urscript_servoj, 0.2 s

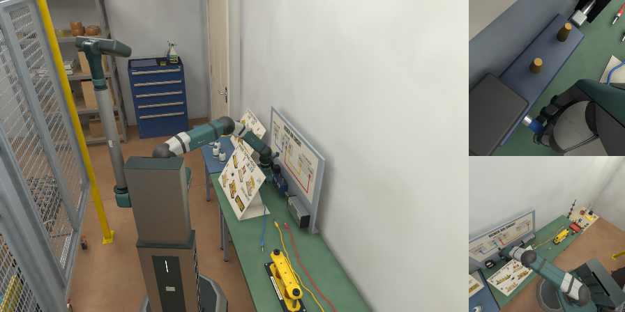R joints 55 72 65 38 112, 452 -511 64, 62 9 -78, -75 -22 -62, 4, tips 13 37 124, 23 58 126, 6 53 126. Torso joints 800. Base. Camera -1208 -393 1234, 86 4 -52, 5 -100 0
servoj([0.9574, 1.2602, 1.1416, 0.6647, 1.9504])
rq_move(245)
set_thumb([0.013, 0.037, 0.124])
set_index([0.023, 0.058, 0.126])
set_middle([0.006, 0.053, 0.126])
set_torso([0.800])
set_base([0.000, 0.000, 0.0000])

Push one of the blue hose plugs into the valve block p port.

servoj([0.9646, 1.2941, 1.0707, 0.6895, 1.9480])
rq_move(255)
set_thumb([0.021, 0.080, 0.099])
set_index([0.019, 0.037, 0.115])
set_middle([0.004, 0.033, 0.112])
set_base([0.000, 0.000, 0.0004])
